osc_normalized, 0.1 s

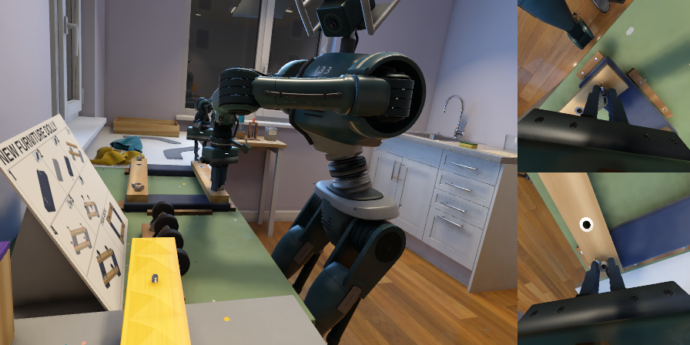R 307 -533 70, 0 0 -100, 99 -17 0, 17. L 310 -145 67, 0 1 -100, 85 53 0, 17. Base. Camera 542 867 370, -32 -92 -23, -95 31 11

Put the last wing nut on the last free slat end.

[-0.001, 0.006, 0.002, 0.000, 0.000, 0.000, 0.78, 0.000, 0.000, 0.000, 0.000, 0.000, 0.000, 0.78, 0.000, 0.000, 0.000]
